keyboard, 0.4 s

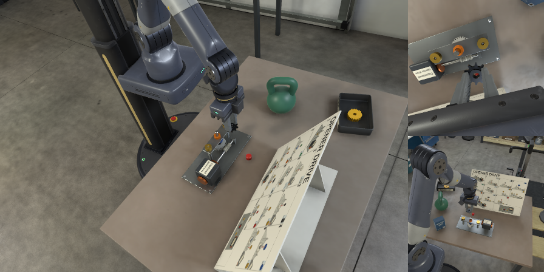R -30 678 581, 1 100 -1, 57 0 82, 23. Base. Camera 1541, -13 77 62, 99 17 0

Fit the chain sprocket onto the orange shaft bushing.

> a42 f8 w3 x23
